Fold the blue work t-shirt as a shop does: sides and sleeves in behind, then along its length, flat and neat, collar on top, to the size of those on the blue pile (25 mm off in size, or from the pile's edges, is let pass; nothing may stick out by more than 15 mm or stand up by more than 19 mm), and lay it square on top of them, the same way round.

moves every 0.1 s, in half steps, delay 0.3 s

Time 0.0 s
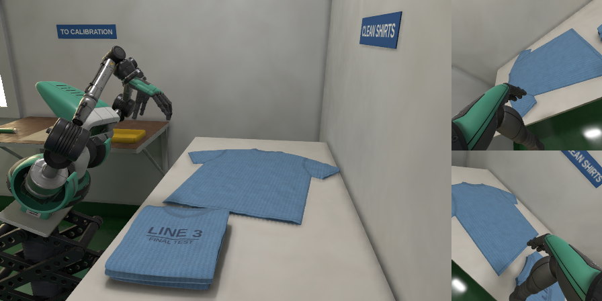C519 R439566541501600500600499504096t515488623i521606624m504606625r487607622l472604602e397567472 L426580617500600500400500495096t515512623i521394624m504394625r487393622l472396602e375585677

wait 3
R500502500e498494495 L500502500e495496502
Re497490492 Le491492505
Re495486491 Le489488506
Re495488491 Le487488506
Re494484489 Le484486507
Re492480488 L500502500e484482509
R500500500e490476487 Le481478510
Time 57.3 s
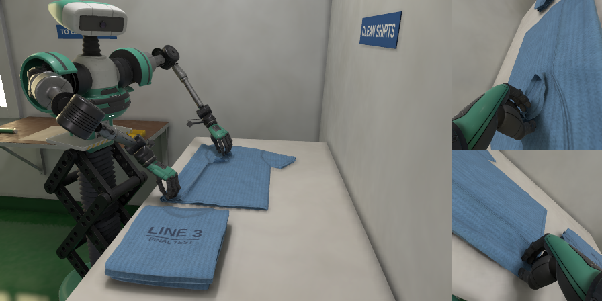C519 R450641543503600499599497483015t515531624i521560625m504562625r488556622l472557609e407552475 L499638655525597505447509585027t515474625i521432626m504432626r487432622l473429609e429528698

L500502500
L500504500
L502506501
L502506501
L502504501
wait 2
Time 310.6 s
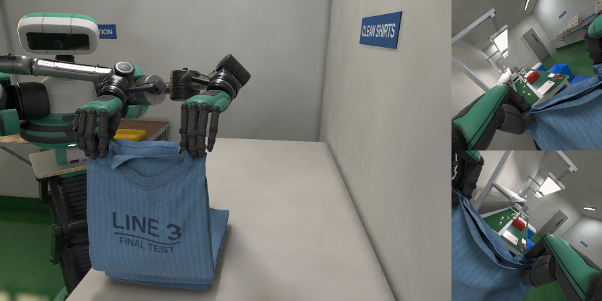C519 R438558422494590457488457411004t511531625i521550625m504551627r487548622l472549609e361516449 L487552408482590461536543583000t519464624i522448626m503454625r488453622l472451609e471538519

R500504500500502500500
hold
hold
hold
hold
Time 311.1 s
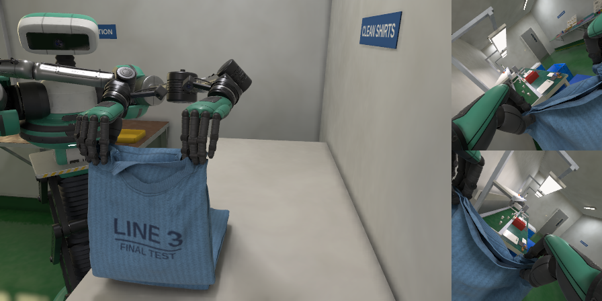C519 R439560422494590457488457411004t511531625i521550625m504551627r487548622l472549609e362517449 L488554408483590461537543583000t519464624i522448626m503454625r488453622l472451609e470539517

hold
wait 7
R499504502 L497504501499500502500
R499510502498500499500 L497510501497500501500
R499514502497498501500 L499514504497500501500
R499516502497498501500 L500516504497500501500
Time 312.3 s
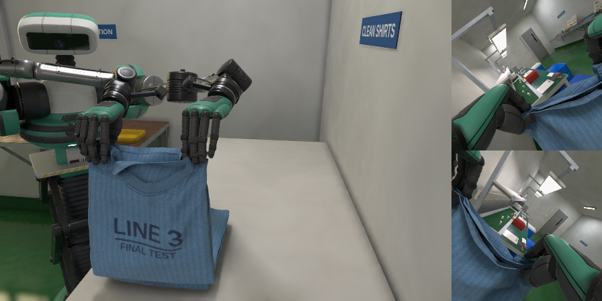C519 R439560422494590457488457411004t511531625i521550625m504551627r487548622l472549609e362517449 L488554408483590461537543583000t519464624i522448626m503454625r488453622l472451609e470539518

R499516504497500501500 L501516507497498501500
R500514506497500501500 L500514506497498501500
R501512507497498501500 L501514509496500500500
R501512509496498500500 L502512512495500502500
R499512513496498500500 L502510516495498502500
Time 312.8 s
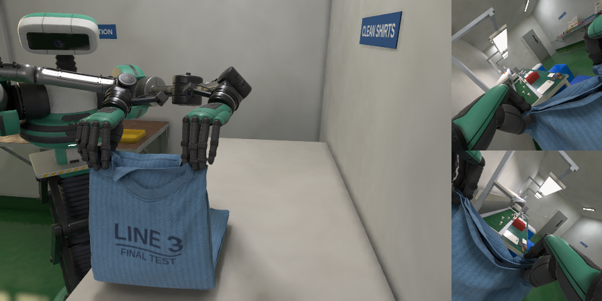C519 R439564422494589455488455412004t511531625i521550625m504551627r487548622l472549609e363519449 L488558409482589459535545582000t519464624i522448626m503454625r488453622l472451609e475542522

R500510517495498502500 L503508520495498502500
R503508520495498502500e510496508 L504508527495498502500
R504508523495498502500e513494512 L504508532495498502500
R503508525495498502500 L506510535495496502500
R500510526495498502500 L504510534495496502500e526508549
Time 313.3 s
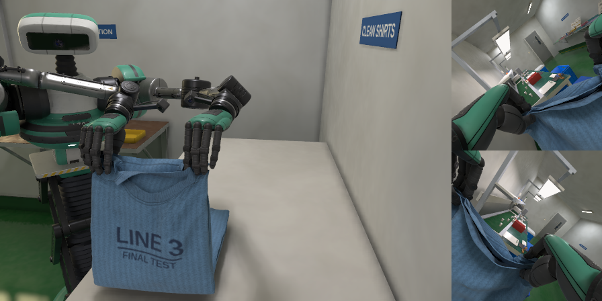C519 R439567425494587452491451413004t512531625i521550625m504551627r487548622l472549609e364519449 L488561412482587455534549580000t519464624i522448626m503454625r488453622l472451609e482546531

R501512524496498500500 L504512532496498500500
R501514524496496500500 L503514531496498500500
R501514524496496500500 L503516531495498502500
R501516524496498500500 L503516531495498502500
R503518525496498500500 L504516532496498500500
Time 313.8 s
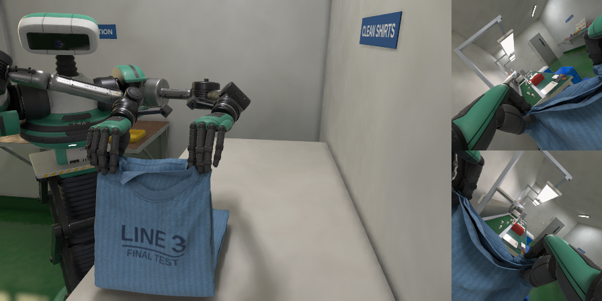C519 R440570431494585447493447415004t512531625i521550625m504551627r487548622l472549609e367519451 L490564420482585450531553579000t519464624i522448626m503454625r488453622l472451609e488549543

R503518525496498500500 L504518532496498500500
R501516524497498501500 L503518531497498501500
R500518526497498501500e516496515 L501518530497498501500
R500518526497498503500 L501518529496498500500
R502518527495498502500e516510509 L503520529495498502500
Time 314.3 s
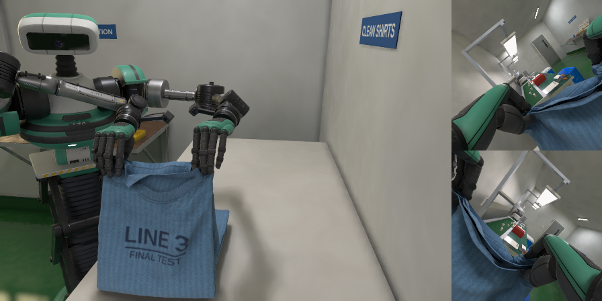C519 R441575437495583444496444418004t512531625i521550625m504551627r487548622l472549609e371521453 L491569428483582446529556577000t519464624i522448626m503454625r488453622l472451609e491553554

R503520525496498500500e512528496 L503520529
R502520522496498500500e516524502 L504520527497500501500
R502518522e517508511 L502520527496500500500
R501518524497498501500e519500518 L502518527496498500500
R501518524496498500500e519500518 L501518529496498500500
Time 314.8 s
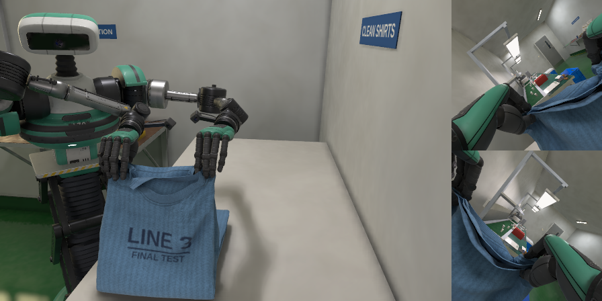C519 R441580443496581441498441419004t512531625i521550625m504551627r487548622l472549609e375525455 L491574436483581443527559576000t519464624i522448626m503454625r488453622l472451609e492557563

R501520524e519502518 L502520527
R502516522497500501500e518498520 L504516523496500500500
R501520520497500501500e519506518 L502522522497500501500
R503516519e517504517 L504518523497498501500
R501518520497500501500e518504520 L502518522497500501500
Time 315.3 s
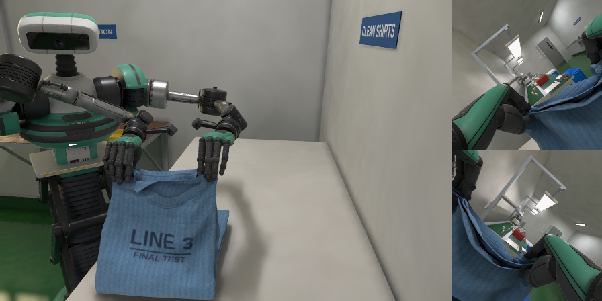C519 R442585449496579438499438421004t512531625i521550625m504551627r487548622l472549609e380525460 L492579443483578440526562574000t519464624i522448626m503454625r488453622l472451609e491560570

R501516520e518504520 L503516520497500501500
R501516520497498501500e513502516 L501518520497500501500
R502514516e513502516 L501514518
R500516515498500499500e513504516 L500516515497500501500
R501514513498500499500 L503514514
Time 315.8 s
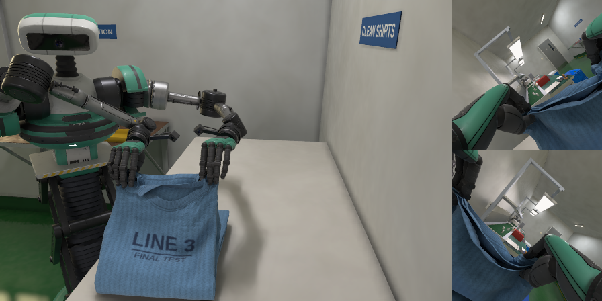C519 R442590454495577436500436423004t512531625i521550625m504551627r487548622l472549609e384526465 L493584448483577438525564573000t519464624i522448626m503454625r488453622l472451609e491563576

R501512513497500501500 L503512514497500501500
R499510513 L501510513e495514513
R500510511e510502513 L500510511498500499500e496516511
R501510509498500499500 L500510511e496512511
R501508509 L501508509e496510509
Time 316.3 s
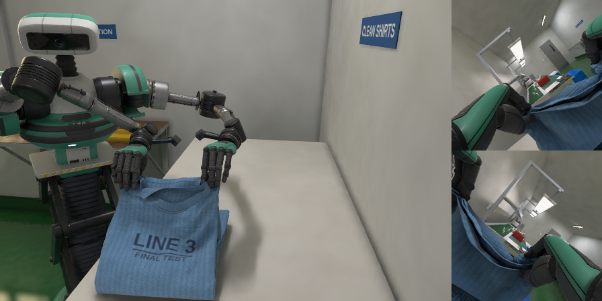C519 R443594458496576435500435424004t512531625i521550625m504551628r487548622l472549609e387528468 L493588452483575436524566571000t519463624i522448626m503454625r488453622l472451609e490565580

L500504504
hold
hold
hold
hold
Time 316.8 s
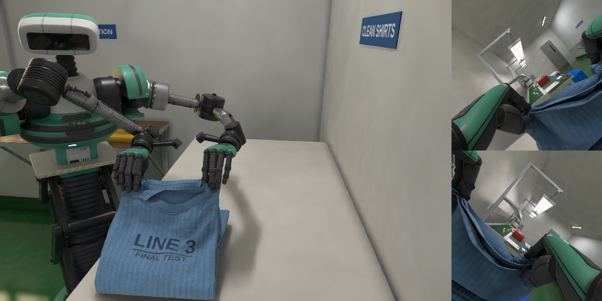C519 R443596460496575434500434425004t512531625i521550625m504551628r487548622l472549609e389528470 L493590454483575436524566571000t519463624i522448626m503454625r488453622l472451609e489567582

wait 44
R499500497 L498500499 B499501500
R498500495 L498500495
R496498494 L497498492 B498503501
R495498491 L496498490 B497504502
R494500487 L494500487 B496505502
R494500487 L495500485 B495505502
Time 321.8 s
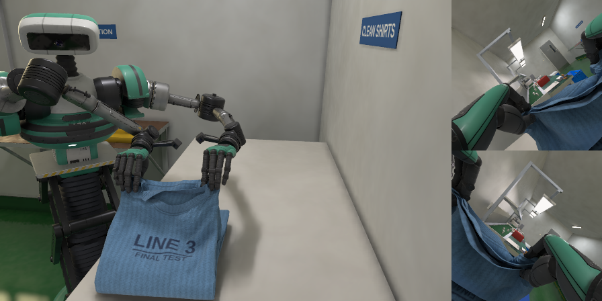C519 R443596459496575434500434425004t512531625i521550625m504551628r487548622l472549609e388528470 L493590454483575436524566571000t519463624i522448626m503454625r488453622l472451609e489567581

R492498482500502500500 L493498480498502499500 B495506502
R491498479 L490498477 B494507503
R490498477 L489498474 B493508503
R489500474 L490500472 B492508504
R490500472500502500500 L488498471500502500500 B492509504
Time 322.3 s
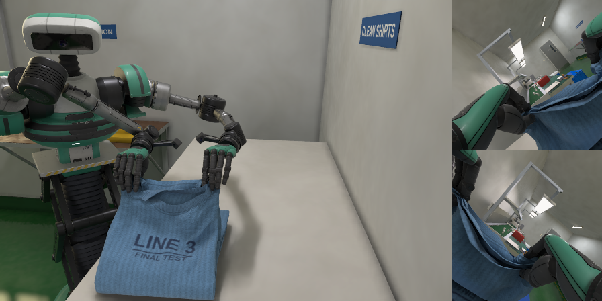C519 R443595459496575434500434425004t512531625i521550625m504551628r487548622l472549609e388527471 L493590454483575436525567570000t519463624i522448626m503454625r488453622l472451609e490569582

R488500470e490490492 L487498467 B491510504
R487498467498502499500e488488491 L488500465500502500500 B491511504
R487498469498502499500 L488498465 B490511505
R486500466500502500500 L484498464500502500500 B490512505
R484498464500502500500 L484498459 B489512505
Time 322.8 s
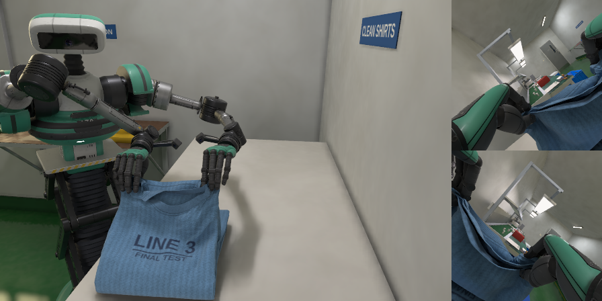C519 R443595459496575434501434425004t512531625i521550625m504551628r487548622l472549609e388525475 L493590453483575436524566571000t519463624i522448626m503454625r488453622l472451609e491570582

R485498462499502502500 L484498459 B489513505
R485500462500502500500 L484500459500502500500 B489513505
R485498462500504500500 L485498457 B489513505
R485500462 L485500457498502499500e494498457 B488513505
R484500459500502500500 L485500457 B488513505
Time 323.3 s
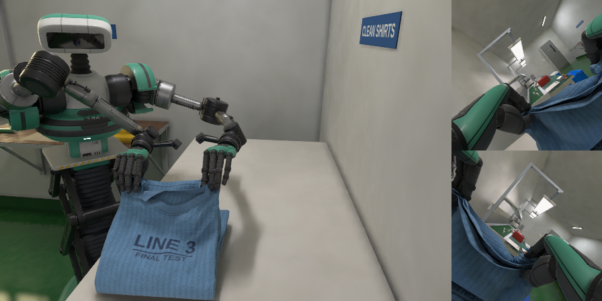C519 R443595459496575434501434425004t512531625i521550625m504551628r487548622l472549609e387524478 L493590454483575436524566571000t519463624i522448626m503454625r488453622l472451609e492571582

R483498461500502500500 L485496457500502500500 B488513505
R483498461e483490489 L485498457500502500500 B488513506
R485500462500502500500 L485498457 B488513506
R486500464 L486500460 B489513505
R486498464498502499500 L486498460500502500500 B489513505
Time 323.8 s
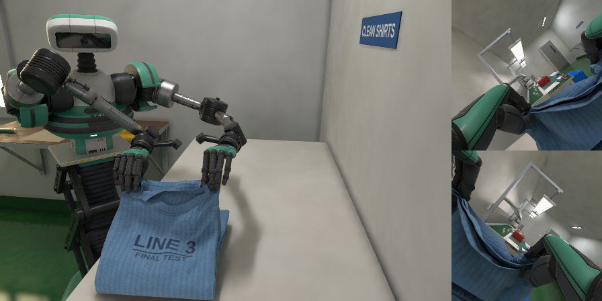C519 R443596459496575434501434425004t512531625i521550625m504551628r487548622l472549609e385523483 L493590453482575436524567571000t519463624i522448626m503454625r488453622l472451609e491571582

R485498462500502500500 L484498459 B490513505
R486500464500502500500 L485498462 B490512505
R486500466500502500500 L486498464499502497500 B490511504
R487500469500502500500 L488500465 B490510504
R486498471 L487498467 B491510504
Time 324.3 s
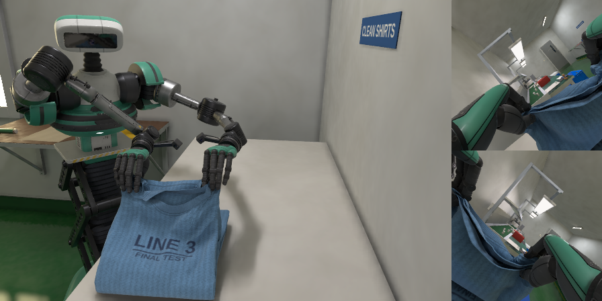C519 R443595459496575434501434425004t512531625i521550625m504551628r487548622l472549609e384522488 L494590453483575436523567571000t519463624i522448626m503454625r488453622l472451609e489571581

R488498471500502500500e493494497 L488498470500500500500 B492509504
R491500475 L491498473500502500500 B493509503
R492500477498502499500 L493498475 B493508503
R491500479 L492500477 B494507503
R494498483 L493500480 B495506503
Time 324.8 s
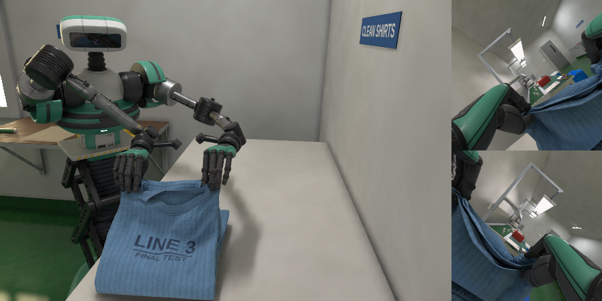C519 R443595459496575434501434425004t512531625i521550625m504551628r487548622l472549609e383521493 L494590453483575436524567571000t519463624i522448626m503454625r488453622l472451609e485571580

R493498484 L492498482 B495505502
R494500487 L495498485500500500500 B496505502
R495498491 L496498490 B497504501
R496498494500502500500 L499498493
R500500496 B499501501
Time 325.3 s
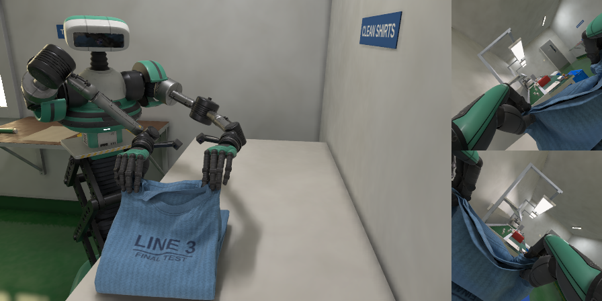C519 R443596459496575434501434425004t512531625i521550625m504551628r487548622l472549609e383521496 L494590453483575436524566571000t519463624i522448626m503454625r488453622l472451609e482570579

hold
R498500499 L498500499
L499498502500502500500
hold
hold
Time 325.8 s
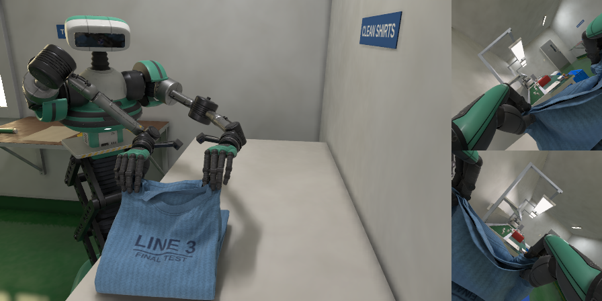C519 R443596459496575434500434425004t512531625i521550625m504551628r487548622l472549609e383521496 L494590453483575436524566571000t519463624i522448626m503454625r488453622l472451609e481570579

L500500500
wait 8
R500502504 L500502504
R501506509e502514494 L501506509
R500508511497500501500e500522489 L502508512497500501500
R500510511e502524490 L501508513
